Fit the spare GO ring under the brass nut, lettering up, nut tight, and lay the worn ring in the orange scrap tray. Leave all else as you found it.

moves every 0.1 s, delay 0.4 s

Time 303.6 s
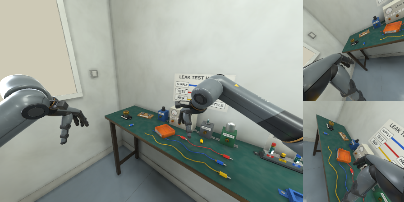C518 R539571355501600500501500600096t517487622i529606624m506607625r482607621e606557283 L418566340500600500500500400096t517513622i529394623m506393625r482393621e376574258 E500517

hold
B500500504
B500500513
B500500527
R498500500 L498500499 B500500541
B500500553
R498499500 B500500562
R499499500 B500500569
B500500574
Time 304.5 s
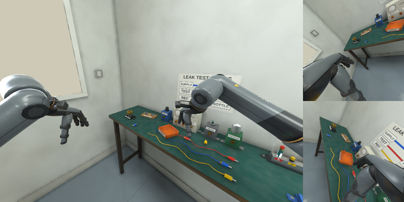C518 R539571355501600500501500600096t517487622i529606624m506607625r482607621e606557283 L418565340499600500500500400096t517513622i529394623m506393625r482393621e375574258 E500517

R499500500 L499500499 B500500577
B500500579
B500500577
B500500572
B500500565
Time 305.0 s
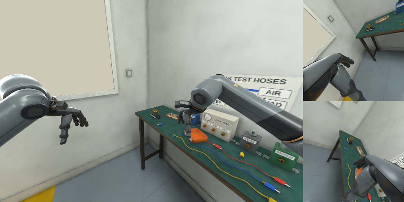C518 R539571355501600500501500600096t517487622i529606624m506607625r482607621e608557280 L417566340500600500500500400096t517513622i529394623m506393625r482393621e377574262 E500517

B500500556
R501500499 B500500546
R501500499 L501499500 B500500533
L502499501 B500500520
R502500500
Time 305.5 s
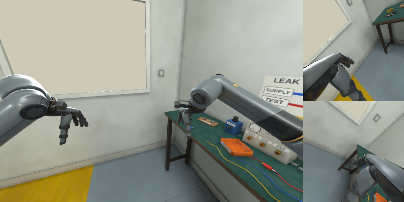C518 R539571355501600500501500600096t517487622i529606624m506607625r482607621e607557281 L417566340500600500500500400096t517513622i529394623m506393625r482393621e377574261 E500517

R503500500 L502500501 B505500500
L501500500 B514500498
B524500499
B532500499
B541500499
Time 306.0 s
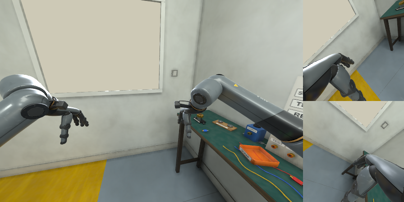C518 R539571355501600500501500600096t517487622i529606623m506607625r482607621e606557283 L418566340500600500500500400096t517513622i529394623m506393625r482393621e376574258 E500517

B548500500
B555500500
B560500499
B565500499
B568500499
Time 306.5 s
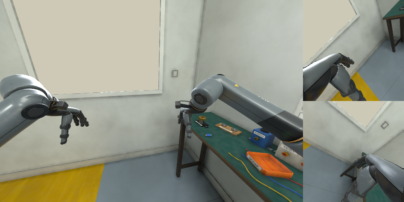C517 R540571355501600500501500600096t517487622i529606624m506607625r482607621e606557281 L418565340500600500500500400096t517513622i529394623m506393625r482393621e376574256 E500517

B570500499
B571500499
B570500499
B568500499
B565500499
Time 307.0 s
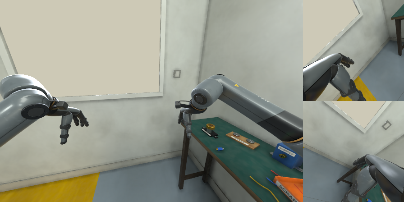C518 R540571355501600500501500600096t517487622i529606623m506607625r482607621e606557279 L418566340500600500500500400096t517513622i529394623m506393625r482393621e376574255 E500517

B560500499
B555500499
B549500500
B541500500
B533500500
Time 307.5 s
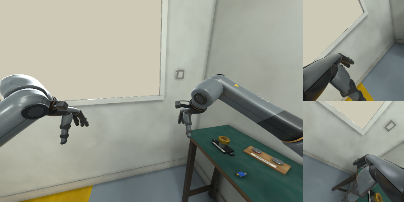C518 R540571354501600500501500600096t517487622i529606623m506607625r482607621e606557279 L418566340500600499500499400096t517513622i529394623m506393625r482393621e376574255 E500517

B524500500
B514500500
B505500499
B500500494
B499500485
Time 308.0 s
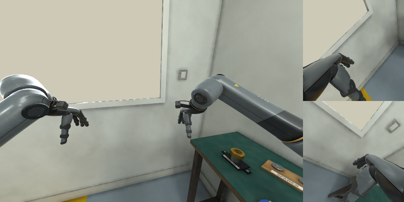C518 R540571354501600499501501600096t517487622i529606623m506607625r482607621e606557282 L418566340500600499500499400096t517513622i529394623m506393625r482393621e376574258 E500517

B500500473
R502501501 L502500502 B501500461
B500500451
R502500499 L502500500 B500500443
B500500437
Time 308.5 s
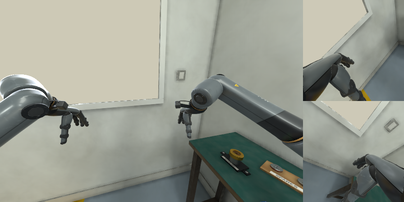C517 R540571355501600500501500600096t517487622i529606623m506607625r482607621e607557283 L418566340500600500500500400096t517513622i529394623m506393625r482393621e376574259 E500517

B500500432
L500500501 B500500426
R501500500 B500500421
L501499500 B500500418
B500500417
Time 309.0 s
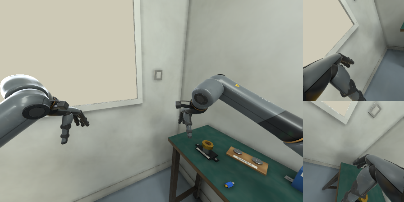C518 R540571354501600500501500600096t517487622i529606623m506607625r482607621e605557285 L418566340500600500500500400096t517513622i529394623m506393625r482393621e375574256 E500517

B500500418
B500500420
B500500424
B500500429
B500500434
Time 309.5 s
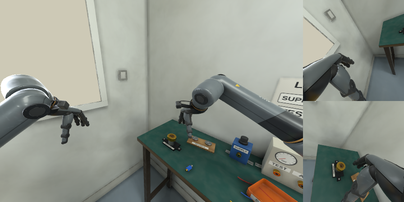C518 R540571354501600500501500600096t517487622i529606623m506607625r482607621e607557282 L418566340500600500500500400096t517513622i529394623m506393625r482393621e376574259 E500517

B500500441
B500500450
R499500500 L499500499 B500500460
B500500470
R498499500 B500500480
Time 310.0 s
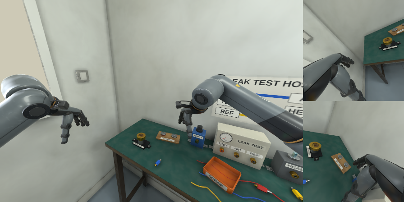C518 R540571354501600500501500600096t517487622i529606623m506607625r482607621e607557282 L418566340500600499500499400096t517513622i529394623m506393625r482393621e376574259 E500517

B500500490
R498500500 L499500499
hold
hold
L500500500
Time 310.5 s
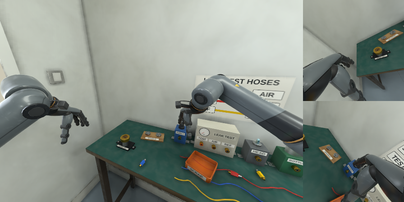C518 R540571354501600500501500600096t517487622i529606623m506607625r482607621e606557283 L418566340499600500500500400096t517513622i529394623m506393625r482393621e375574258 E500517

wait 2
E500504
E502523
E503549
E505569
E505568
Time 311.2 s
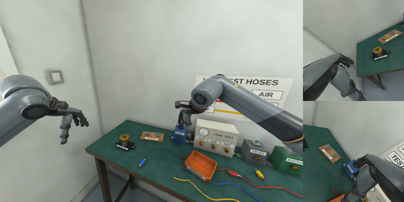C518 R539571354501600500501500600096t517487622i529606623m506607625r482607621e606557283 L418566340500600500500500400096t517513622i529394623m506393625r482393621e376574258 E500518

E503547
hold
hold
hold
hold
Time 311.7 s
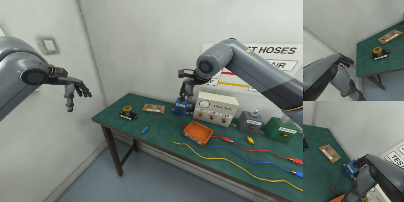C533 R542564354501600500503500600096t517487622i529606623m506607625r482607621e607550281 L420559342500600500498500400096t517513622i529394623m506393625r482393621e376567261 E502533

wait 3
Lr500502501
Lr502525501
Lr505554485
Lr505560459
Lr502540447
hold
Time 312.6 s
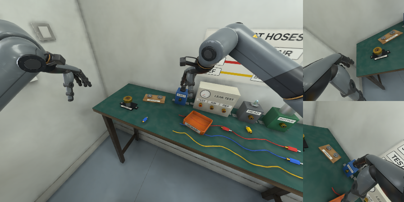C536 R542563354501600500503500600096t517487622i529606623m506607625r482607621e608548281 L420557343500600500498500400096t517513622i529394623m506393625r482393621e377566262 E502536

hold
Lr500500495
hold
Rr500498500
Rr502475501
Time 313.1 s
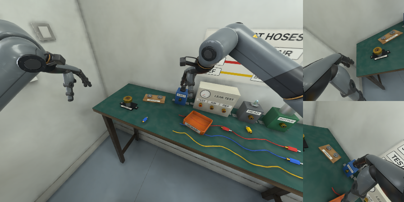C536 R542563354501600500503500600096t517487622i529606623m506607625r482607621e608548281 L420557343500600500498500400096t517513622i529394623m506393625r487460572e377566262 E502536

Rr505446485
Rr505441460
Rr502461446
Rr501485464
Rr500497486
Rr500500495
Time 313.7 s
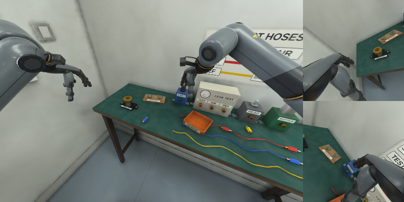C536 R542563354501600500503500600096t517487622i529606623m506607625r484580621e608548281 L420557343500600500498500400096t517513622i529394623m506393625r487460567e377566262 E502536

Rt500503501i500497501m500497500 L502501502500502500500t500497501i500503501m500503500
Rt500508502i499492501m500491500 L511503509500508500500t500491502i499508501m500509500
Rt500512502i499489501m500488500 L520505517500514500500t500488502i499511501m500512500
Rt500510501i499488500m500488500 L524506521500517500500t500492501m500511500
Rt500511500i499489500m500488500 L525507522500518500500t500496500i500504500m500505500
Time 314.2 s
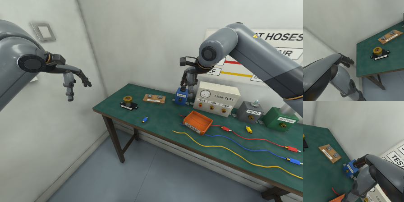C536 R542563354501600500503500600096t517487622i529606623m506607625r487540570e608548281 L420557343500600500498500400096t517513622i529394623m506393625r487460567e377566262 E502536

Rt500503500i500499500m500498500 L524507521501518500500t500497500i500503500m500503500
Rt500518500i499492500m500491499r500500497 L524506520501518499500
Rt500502500i500498500m500497500r500500499 L524506520501517499500t500496500i500503500m500503500r500500499
Rt500502499 L524506521500517499500t500486501i499507501m500508500r500500497
Ri500501500r500500501 L524507521500518500500t500498500i500502500m500502500r500500499
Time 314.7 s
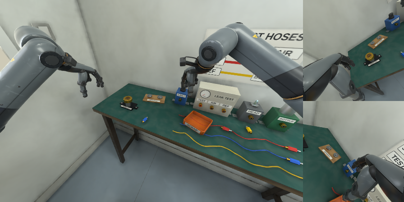C536 R542563354501600500503500600071t517502624i527589625m506590625r487540567e607548281 L431560352499600499470499405079t517501624i528406625m506406625r487460567e381566270 E502536

Rr500500501 L524507521501518500500t500503499i500498500m500498500r500500501
Rt500499500 L524508520501517499500
L523509520501517499500
L522512519501517500500t500501500
L521515518501517500500
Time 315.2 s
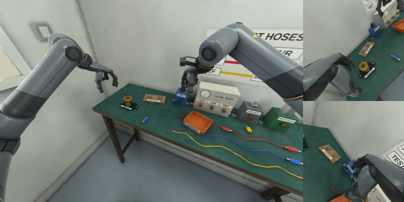C536 R542563354501600500503500600063t517507624i527587625m506587625r487540566e607548281 L443564362499600499443499418063t517492625i527412625m506412625r487460565e389568282 E502536

L518520516500517500500
L514521513500516500500
L507514507501510500500
hold
hold
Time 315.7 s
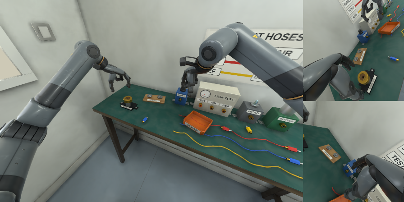C536 R542563354501600500503500600064t517506623i527587625m506587625r487540567e607548281 L456571374500600500418500443074t517498624i528408625m506408625r487460567e401568293 E502536

L500499499
hold
hold
L502506500
L505516501
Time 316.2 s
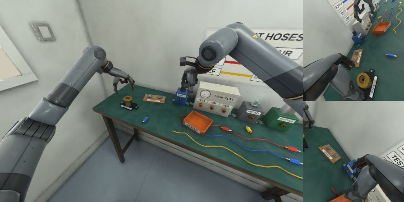C536 R542563354501600500503500600064t517506624i527587625m506587625r487540567e608548281 L459576376500600500412500453074t517498624i528408625m506408625r487460567e405570296 E502536

L506524501
L504525501
L502522501
L501518500
L500515500
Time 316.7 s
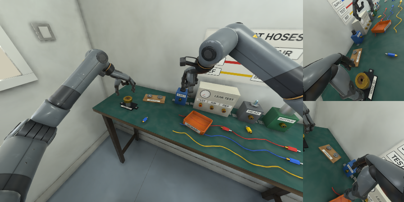C536 R542563354501600500503500600064t517506624i527587625m506587625r487540567e608548281 L461580377500600500412500453074t517498624i528408625m506408625r487460567e405571296 E502536

L500514500
L500510500
hold
hold
Lt500499500i500499500m500501500
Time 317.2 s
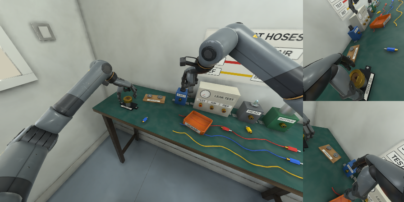C536 R542563354501600500503500600064t517506624i527587625m506587625r487540567e608548281 L461590377500600500412500453074t517498624i528408625m506408625r487460567e405577294 E502536

Lt500494500i500505500m500506500
Lt500488500i499510500m500512500
Lt500488500i499510500m500512500
Lt500489500i499510500m500512500
Lt500490500i499511500m500511500
Lt500502500i500504500m500501500
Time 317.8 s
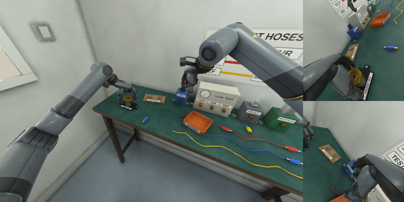C536 R542563354501600500503500600064t517506624i527587625m506587625r487540567e607548281 L461592377500600500412500453068t517495624i527410625m506411625r487460567e405578293 E502536

Lt501485498i500505499m500507498r500500498
Lt502468492i499512497m500514495r500500497
Lt504458487i499518496m500519493
Lm500519493r500500497
Lt504458485i498522495m500523492r500500497
Lr500500497
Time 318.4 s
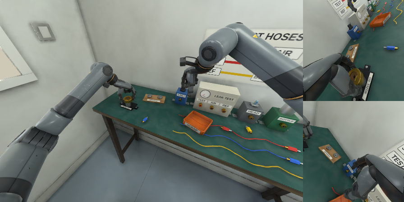C536 R542563354501600500503500600064t517506624i527587625m506587625r487540567e607548281 L461592377500600500412500453047t517486624i526422625m506423625r487460566e405578293 E502536

Lr500500497
hold
Lr500499497
Lt503465490i499518497m500520494
Lt503470492i499516497m500517495r500499498
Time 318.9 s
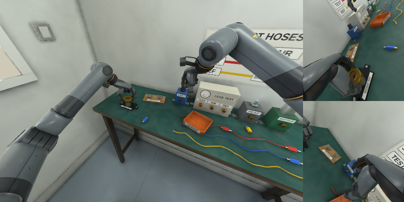C536 R542563354501600500503500600064t517506624i527587625m506587625r487540567e608548281 L461592377500600500412500453045t517483623i526422625m506423624r487460562e405578293 E502536

L501499500r500499498
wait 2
L501499500500498500500t503464490i499518497m500520494r500499500
L501499500500488500500t504459487i498521496m500522493r500499500
L501499500500478500500t504457485i498521495m500523492
L501499499500473499500t505457485
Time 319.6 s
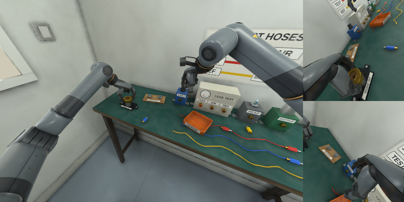C536 R542563354501600500503500600064t517506624i527587625m506587625r487540567e608548281 L461592377500600500412500453045t517484623i526422624m506423624r487458557e405578293 E502536

L500500500500470499500
L500500500499460500500
L501500499499450500500
L501500500500445500500
L501500500500448500500t506458486i498520496m500522493
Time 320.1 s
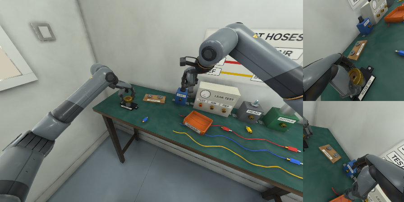C536 R542563354501600500503500600064t517506624i527587625m506587625r487540567e608548281 L462592377500600500427500431045t515484623i526423624m506424624r486457556e402580291 E502536

L501500500500467500500
Lt506460487i499519496m500521493
hold
Lt507461488i499518496
Lt505470493i499514498m500516496
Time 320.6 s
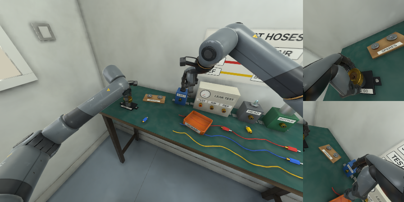C536 R542563354501600500503500600064t517506624i527587625m506587625r487540567e608548281 L462592377500600500511500401045t515484623i526423625m506423625r486457556e405582292 E502536

L501499500t501490499i500505500m500505499
Lt499500500i500499500m500499500
L500498501t499501500i500499500m500499500
L500497501t500501500i500498500m500498500
L500497501t500501500i500498500m500498500
L500498501t501505500i501495500m500494500r500501502
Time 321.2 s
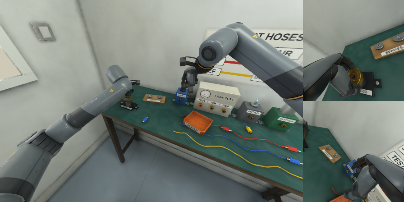C536 R542563354501600500503500600064t517506624i527587625m506587625r487540567e608548281 L462592377500600500516500401046t516485624i526422625m506423625r486457556e407582293 E502536

L499499502t502508499i501491500m500491500r500501505
L501500504i501494500m500494500r500503506
L510500513t501502500i500498500m500498500r500502506
L517500524t500499501r500501505
L512500530t500496501r500500504
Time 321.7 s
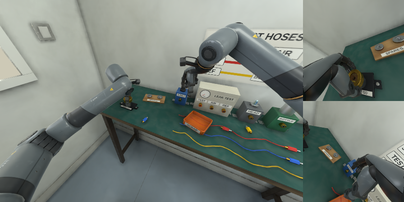C536 R542563354501600500503500600064t517506624i527587625m506587625r487540567e607548281 L462591377500600500516500401054t515490624i527419625m506419625r486457557e407581293 E502536

L499500532t500491501
L482500526t498489501
L470500515t496489500
R497499500 L465501498
L468502483t491501499e472505484
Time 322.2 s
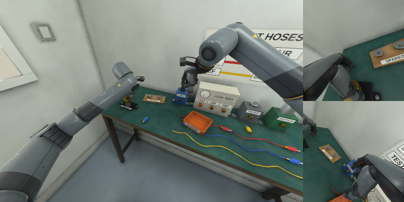C536 R542563354501600500503500600064t517506624i527587625m506587625r487540567e607548281 L467591386500600500515500401071t518501623i527414625m506414625r487460565e414579299 E502536

L483502472500500501500t492508500e474507483
L500502468t495513500
R502500499 L518501475500501500500t499514500
R504500499 L530501485t503513500
L534500501t506508500
